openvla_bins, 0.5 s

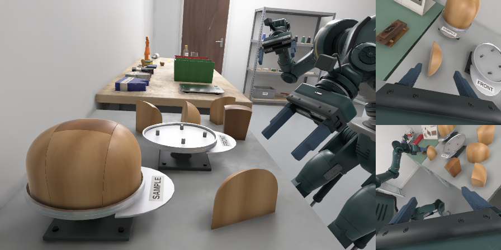R 340 -261 976, -26 78 -56, -84 10 53, 110. L 181 32 482, -70 71 4, -33 -38 86, 79. Base. Camera 326, 7 -94 -34

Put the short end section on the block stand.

128 128 128 128 128 128 255 118 143 130 124 119 119 175 128 128 128
